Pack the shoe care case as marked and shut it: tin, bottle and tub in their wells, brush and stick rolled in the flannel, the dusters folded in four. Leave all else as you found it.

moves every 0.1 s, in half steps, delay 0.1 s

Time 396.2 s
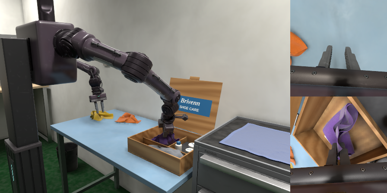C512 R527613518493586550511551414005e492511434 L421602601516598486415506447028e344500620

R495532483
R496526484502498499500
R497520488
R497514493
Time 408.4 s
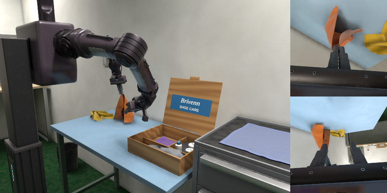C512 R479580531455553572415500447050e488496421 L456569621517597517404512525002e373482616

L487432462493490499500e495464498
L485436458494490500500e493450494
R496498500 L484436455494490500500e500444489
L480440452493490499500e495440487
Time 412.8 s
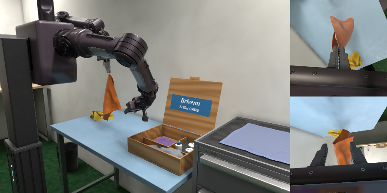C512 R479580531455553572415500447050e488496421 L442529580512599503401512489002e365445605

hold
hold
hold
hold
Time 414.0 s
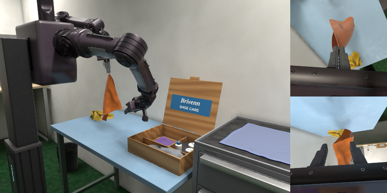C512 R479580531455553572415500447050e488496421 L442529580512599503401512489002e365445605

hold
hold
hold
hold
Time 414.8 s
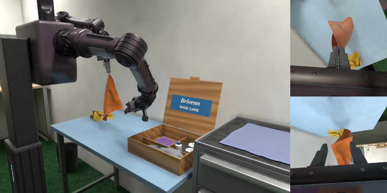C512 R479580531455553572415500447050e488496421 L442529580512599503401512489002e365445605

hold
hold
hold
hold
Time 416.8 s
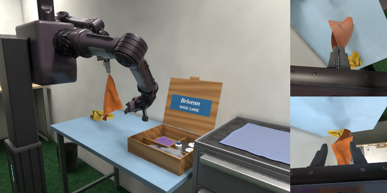C512 R479580531455553572415500447050e488496421 L442529580512599503401512489002e365445605

hold
hold
hold
hold
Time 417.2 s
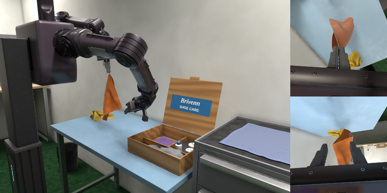C512 R479580531455553572415500447050e488496421 L442529580512599503401512489002e365445605

hold
hold
hold
hold
hold
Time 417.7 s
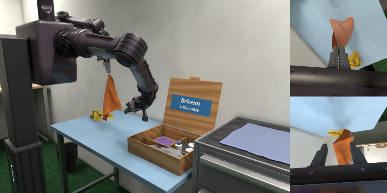C512 R479580531455553572415500447050e488496421 L442529580512599503401512489002e365445605

hold
hold
hold
hold
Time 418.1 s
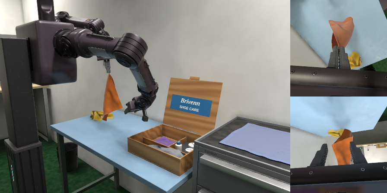C512 R479580531455553572415500447050e488496421 L442529580512599503401512489002e365445605

hold
hold
hold
hold
hold
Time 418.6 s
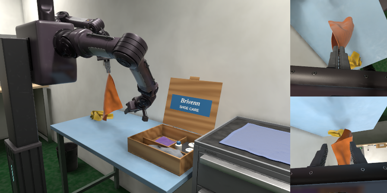C512 R479580531455553572415500447050e488496421 L442529580512599503401512489002e365445605

hold
hold
hold
hold
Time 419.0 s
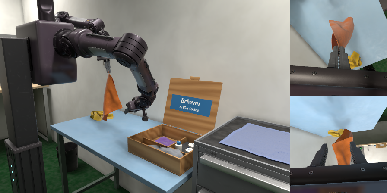C512 R479580531455553572415500447050e488496421 L442529580512599503401512489002e365445605

hold
hold
hold
hold
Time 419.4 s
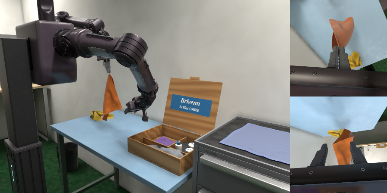C512 R479580531455553572415500447050e488496421 L442529580512599503401512489002e365445605

hold
R496498500504498494500 L497498499499502498500
R493498503508494488500 L497498499499506498500
R489498505512488482500 L497498499500510500500
R487498505515486479500 L497500499500512500500
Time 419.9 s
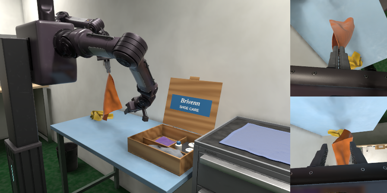C512 R478580531456553573416505446050e488496421 L443529580513599502401513491002e365446605

R487500505518484475500 L497500499500514500500
R487500505519484473500 L497498499500516500500
R487498505519484473500 L497498499500516500500
R485498506519482473500 L497498499500516500500
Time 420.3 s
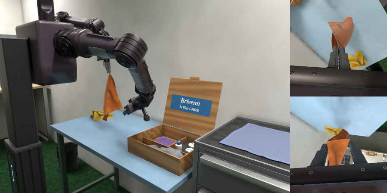C512 R476580532457551574426528438050e488497421 L443529580513599501401513502002e365446605

R485498506519482473500 L497498499500516500500
R485500506519484473497 L497498499500516500500
R485500506519484473500 L497500497499516498500
R485498506519482473500 L497500497499516498500
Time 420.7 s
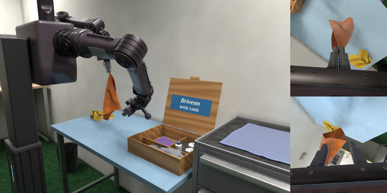C512 R473580534457549576443551435050e488497421 L443529580512599499402512515002e365445605

R486498508519482473500 L496498500502516499500
R486500508521482472500 L497498499502516499500
R487500505521484472500 L497500499500516500500
R487500505519484473500 L497500499500516500500
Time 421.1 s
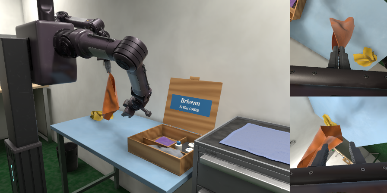C512 R471580535457546577465571439047e488499422 L443529580513599498405513527002e364445605

R485500506519482473500 L497498499500516500500e502494495
R486500508519482473500 L497498499500516500500
R488498507519484473500 L497498497500518500500
R487498505519484473500 L497500497500518500500
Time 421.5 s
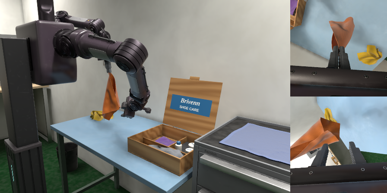C512 R468581537455543578490584448047e488501423 L443529579512599497409513538002e364444605

R485500506519482473500 L497498499500516500500
R485500506519482473497e506506510 L496498500500514500500
R486500508518484471500 L496500500499514498500
R486498508520486470500 L497500499499514498500
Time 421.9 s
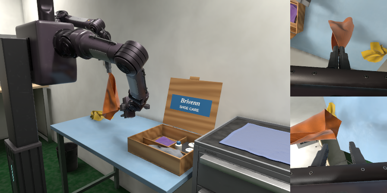C512 R466581538454541579514591461047e489502424 L443529579511599495414512550002e364444604

R483500507521488472500 L497498499500512500500
R485500506521488472500 L497498497500510500500
R487500505520488470500 L497498497500510500500
R488500507520488470500 L497498499500510500500
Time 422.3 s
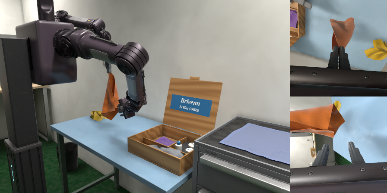C512 R463581540455538581541589481044e489504425 L443529579511599494420513558002e364444604

R486500508521488472500 L497500499500510500500
R486502508521488472500 L497500499500510500500
R486502508520488470500 L497498499500510500500
R485502506520488470500 L497498499502510499500
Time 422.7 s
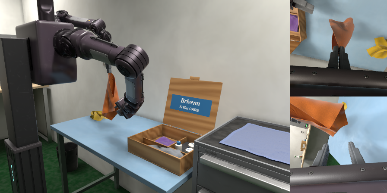C512 R461581542456535582561579499044e489506426 L444529578510599493424513564002e365444604

R485500506521488472500 L497498499501510497500
R485500506521488472497 L497500497499510498500
R486502508520488470497 L496500500500510500500
R486502508520488470500 L496500500500510500500
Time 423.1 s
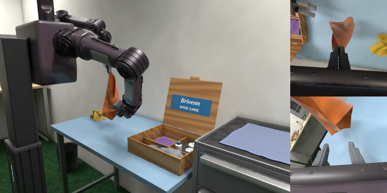C512 R458582543455532584576562517044e489508427 L444530578511599492430513570002e365444604

R486500508520488470500 L497498499500510500500
R486500508521488472500 L497498499500510500500
R486502508521488472500 L497498499500510500500
R486502508520488470500 L497498499500510500500
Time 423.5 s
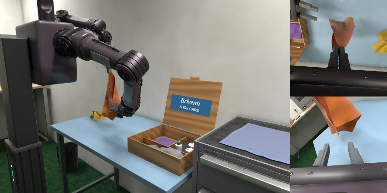C512 R455583545454528584585540533041e489511428 L444529578510599492435513575002e365443604

R486502508520488470500 L497500499500510500500
R486502508521488472500 L497500499500508500500
R486502508517488474500 L497498499500508500500e502494495
R487502505514490477500 L496498500499508498500e500494494
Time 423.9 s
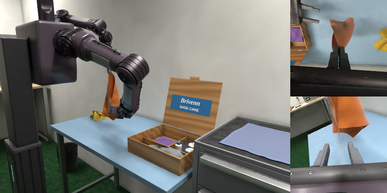C512 R453583547453525584588517544041e489513430 L444530578509599491440513579002e366443603

R491500504513494484500 L495498498499506498500e501498497
R493500503509496490500 L495500498500504500500
R494500500504498494500
hold
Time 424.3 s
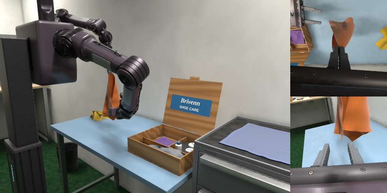C512 R451584548451524584587501550041e489515431 L444529578509599490444513582002e365442602

hold
hold
hold
hold
hold
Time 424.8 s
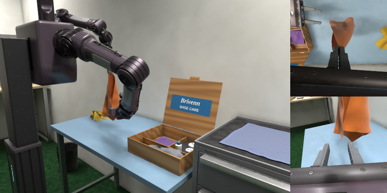C512 R451584548451524584586500550041e489515431 L444530578509599490444513582002e366442602

hold
hold
hold
hold
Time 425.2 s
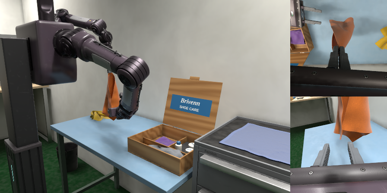C512 R451584548451524584587500550041e489515431 L444530578509599490444513582002e366442602

hold
hold
hold
hold
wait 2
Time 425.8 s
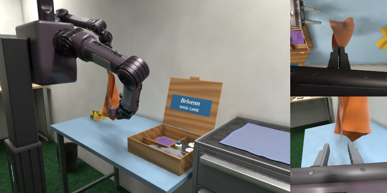C512 R451584548451524584587500550041e489515431 L444530578509599490444513582002e366442602

hold
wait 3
R496500502500500500497
R495500509500500500497
R492502518
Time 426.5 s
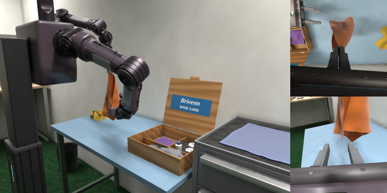C512 R451584548451524584587500550041e489515431 L444530578509599490444513582002e366442602

R486504529
R482506540
R483506544499500498494
R484504541499500498493e506522536
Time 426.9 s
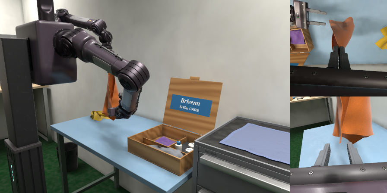C512 R449585555451524584586500550032e490521437 L444530578509599490444513582002e366442602

R486504529
R490502517
R494500507
hold
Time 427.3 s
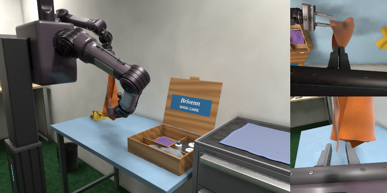C512 R446586561451524584586500550031e490523441 L444530578509599490444513582002e366442602

hold
hold
hold
hold
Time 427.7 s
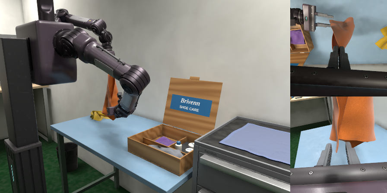C512 R446586561451524584586500550031e490523441 L444530578509599490444513582002e366442602

R496500500
hold
R497500499
R498500501
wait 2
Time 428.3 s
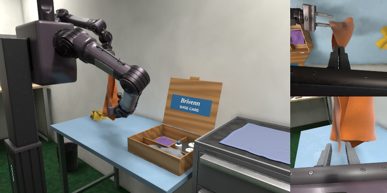C512 R446586561451524584586500550031e490523441 L444530578509599490444513582002e366442602

R497498499500500500470
hold
hold
hold
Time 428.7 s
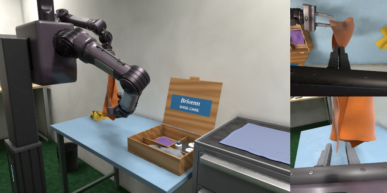C512 R446586561451524584586500550026e490523441 L444530578509599490444513582002e366442602

hold
hold
hold
hold
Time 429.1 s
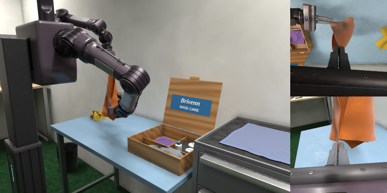C512 R446586561451524584586500550002e490523441 L444530578509599490444513582002e366442602

R497498497494500500500 L497498503
R494494491487502499500 L496498506502500499500
R493492488482504499500 L495498509502498499500
R491490484476506499500 L494500511502498499500
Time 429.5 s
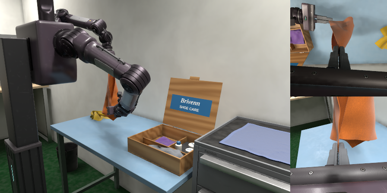C512 R446586560452530583587503549002e491521440 L444530579509599491444512582002e365442602

R489488483471506499500 L494502513502498499500
R488486486470506499500 L494502513502498499500
R487488484470506499500 L494504513504496498500
R486486482470506499500 L494504513
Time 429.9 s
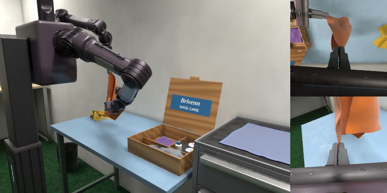C512 R444583557456547577589513543002e492516438 L443530581509599493442511581002e364442603

R486486482470506499500 L496504510502498499500
R485486484470506499500 L496504510502498499500
R483486485470506499500 L497506508502496499500
R482486483470506499500 L497506508502496499500
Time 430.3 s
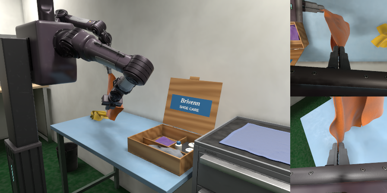C512 R441580553460564565591522535002e495513440 L443531584510599495440510580002e364443604

R482484483470506499500 L498506505504498498500
R482484483470508499500 L497506503
R482484483470512499500 L498506501499498498500
R481484484472514501500 L499506503497496499500
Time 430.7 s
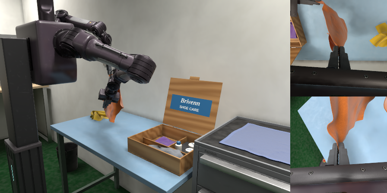C512 R438578550463576553593528525002e497513446 L443533585511599496439509579002e364443604

R479484485472516501500 L499508503497496499500
R480484487472516501500 L500508500495496498500
R480484487474518500500 L500506500495496498500
R478482487474518500500 L500506500495496498500
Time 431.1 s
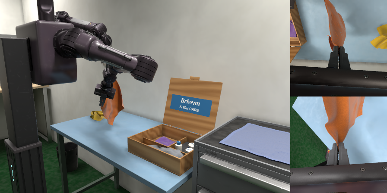C512 R434574546469587538595532506002e499514462 L444535586512599494436513576002e364446606

R476480488474518500500e508482583 L499510498
R476482488472518501500e509466585 L499510498496496500500
R475482486472518501500e502460584 L499510498495496498500
R473482487474518500500e499458576 L501510497495496498500
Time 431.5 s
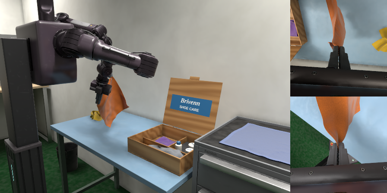C512 R430570544472593526594531489002e501511475 L444537586513599491435515574002e364447607

R472482485473518498500e495456573 L501514497495496498500
R470480484473518498500e490458571 L501514497497496497500
R467480483474518500500e487454564 L500514496497496499500
R467482483474520500500e486454555 L500518494496496500500
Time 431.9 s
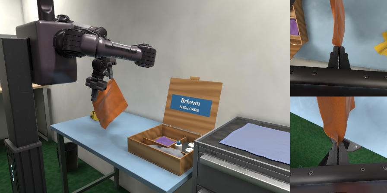C512 R423566541476597508591525468002e499498495 L445541586515598488432519571002e363450609

R465482482480522499500e482456551 L500522489495498498500
R459482480486524497500e480458547 L498526486497498497500
R453482476487528494500e475454549 L494536474497496497500
R449484475487528494500e469446551 L492542464496496495500
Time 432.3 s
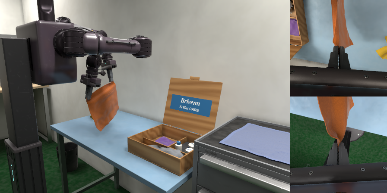C512 R416562537478597499586519452002e495491504 L445545584516598485431522569002e364453610

R451484479490526496500e469450545 L491542463
R456486481492522497500e467458537 L493538466497498497500
R467490483492516497500e473468528 L495530472
R478494487495512498500e483480518 L496520480499498498500
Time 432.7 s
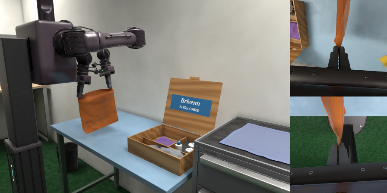C512 R406559533481598495575511435002e488480515 L443555577518597483430525567002e366458612

R486496493e494492507 L497510488
Re502498499
hold
hold
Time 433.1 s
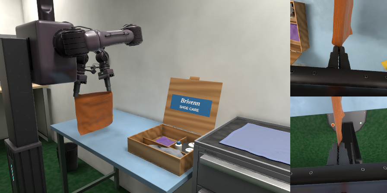C512 R403558531482598494572509431002e485477518 L443558574519597482430526567002e367460613

hold
hold
hold
hold
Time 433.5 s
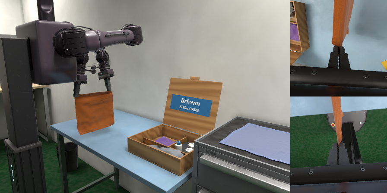C512 R403558532482598494572509431002e485477518 L443558574519597482430526567002e366459613

hold
hold
hold
hold
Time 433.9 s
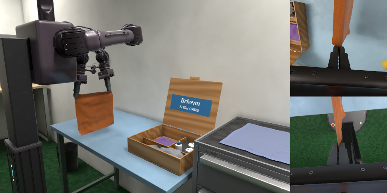C512 R403558532482598494572509431002e485477518 L443558574519597482430526567002e366459613

hold
hold
hold
hold
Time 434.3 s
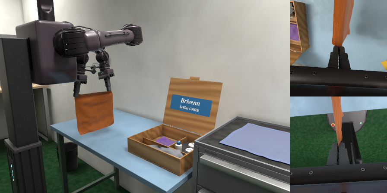C512 R403558532482598494572509431002e485477518 L443558574519597482430526567002e366459613

hold
hold
hold
hold
